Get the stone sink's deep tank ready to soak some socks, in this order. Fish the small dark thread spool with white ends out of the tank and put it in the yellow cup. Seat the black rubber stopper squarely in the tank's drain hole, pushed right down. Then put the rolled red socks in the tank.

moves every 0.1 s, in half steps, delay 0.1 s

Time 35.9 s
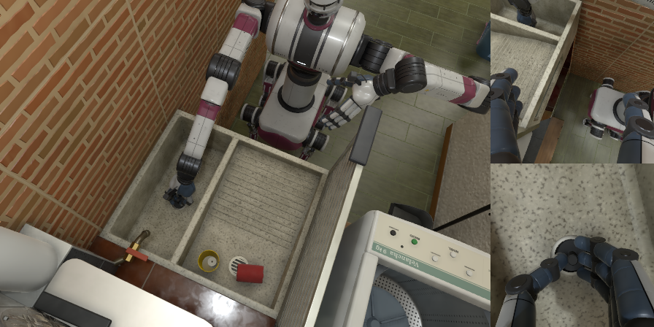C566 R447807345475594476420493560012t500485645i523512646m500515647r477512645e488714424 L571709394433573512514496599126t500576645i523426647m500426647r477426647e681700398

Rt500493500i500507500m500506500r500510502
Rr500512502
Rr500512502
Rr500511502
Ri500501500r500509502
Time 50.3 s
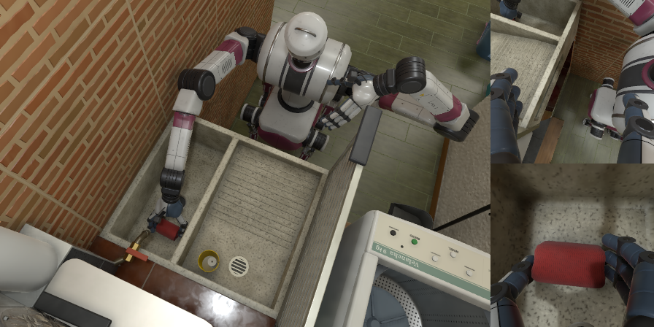C566 R439803317483583447405500530088t500444645i523548647m500550647r477549647e467725419 L571709394433573512514496599126t500576645i523426647m500426647r477426647e672717383

Rt500498500
hold
hold
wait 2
R499488504
R502466509
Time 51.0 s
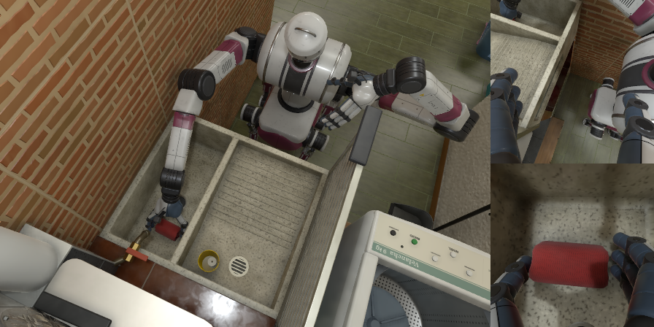C566 R439803317483583447405500530100t500440645i523558647m500558647r477558647e467725419 L571709394433573512514496599126t500576645i523426647m500426647r477426647e672717383

R504444514
R506432516502504499500
R506420514506510495500
R511406513509516492500
R511398512509520490500
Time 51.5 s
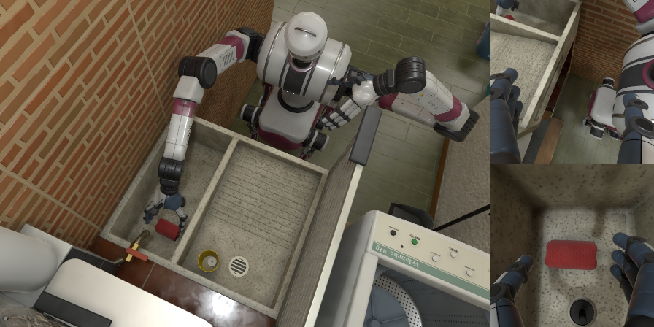C566 R440786320482584449406501535100t500440645i523558647m500558647r477558647e468714423 L571709394433573512514496599126t500576645i523426647m500426647r477426647e672717383

R511400512509522490500
R510416509509520492500
R507436506508516494500
R505460504505510497500
R501484502
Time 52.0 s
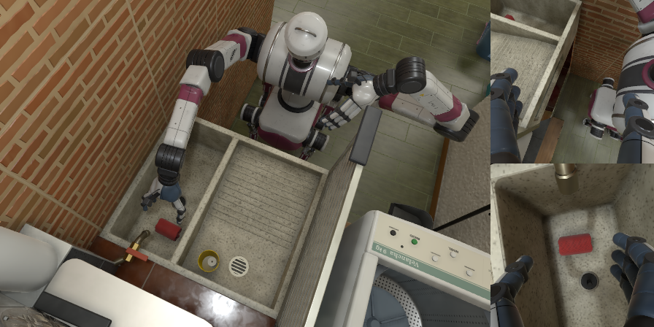C566 R442764323481589459414505550100t500440645i523558647m500558647r477558647e475707424 L571709394433573512514496599126t500576645i523426647m500426647r477426647e672717383

R500496500
hold
hold
hold
hold
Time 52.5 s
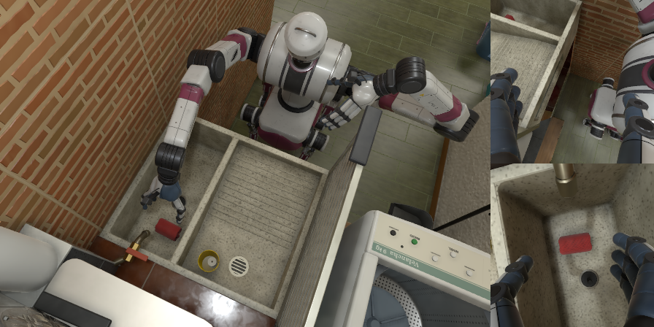C566 R442763323480589459414505551100t500440645i523558647m500558647r477558647e475707423 L571709394433573512514496599126t500576645i523426647m500426647r477426647e672717383

hold
hold
hold
hold
hold
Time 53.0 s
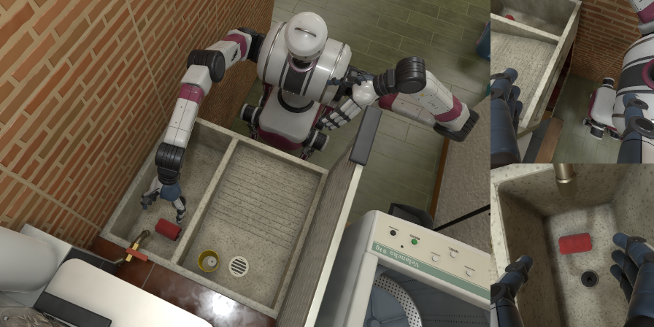C566 R442763323480589459414505551100t500440645i523558647m500558647r477558647e475707423 L571709394433573512514496599126t500576645i523426647m500426647r477426647e672717383

done
